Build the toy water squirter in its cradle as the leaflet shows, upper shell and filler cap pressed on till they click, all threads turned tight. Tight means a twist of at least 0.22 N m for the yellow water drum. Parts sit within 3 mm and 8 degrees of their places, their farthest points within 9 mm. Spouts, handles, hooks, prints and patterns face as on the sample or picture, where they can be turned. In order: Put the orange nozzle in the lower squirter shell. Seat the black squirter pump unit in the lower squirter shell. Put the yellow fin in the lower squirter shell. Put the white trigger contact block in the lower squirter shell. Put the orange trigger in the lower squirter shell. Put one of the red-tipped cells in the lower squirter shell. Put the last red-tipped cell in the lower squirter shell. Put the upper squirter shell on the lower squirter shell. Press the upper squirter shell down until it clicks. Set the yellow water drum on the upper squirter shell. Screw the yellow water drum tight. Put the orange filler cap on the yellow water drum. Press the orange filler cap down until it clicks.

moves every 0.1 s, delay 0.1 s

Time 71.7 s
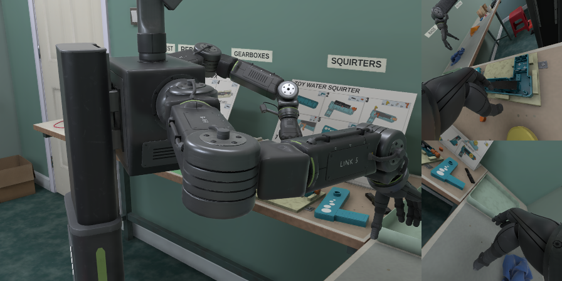C517 R577599433500600500580500561081t513490603i518589604m503590605r489590602l476588586e497550378 L551611572500600501497499600016t513480604i513440605m505464561r491466555l482467550e489542615

L491500531500467499500m500500501r500500501l500500501e462502520
L491500531500468500500t500507501e465499516
L492499531500468500500e467495513
L492499530500468500500e468495511
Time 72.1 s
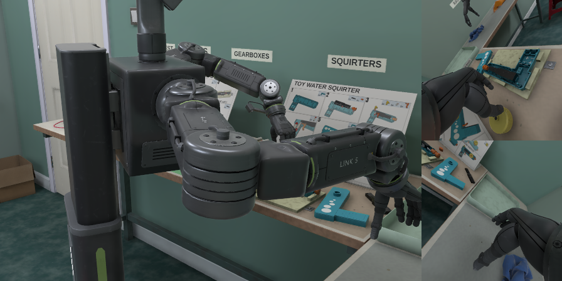C517 R577598433500600500580500561081t513490603i518589604m503590605r489590602l476588586e497551378 L548611583500600500458500591025t513486604i513434605m505464562r492466555l482467550e475542622

L492499530500467500500e468498510
L491500530500467500500e468501509
L491500530500467500500e471501507
L492499530500468500500e472504506
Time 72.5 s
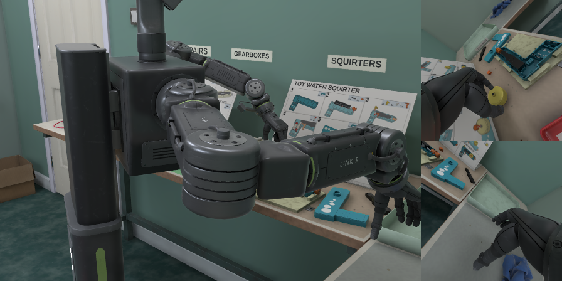C517 R577598433500600500580500561081t513490603i518589604m503590605r489590602l476588586e497550378 L545611595500600500422500563026t513487605i513434605m505464562r492466555l482467550e461541626

L492499530500468500500e473507505
L492499531500467500500e475507504
L492499530500467499500e478509503
L492499531500467499500e481508502
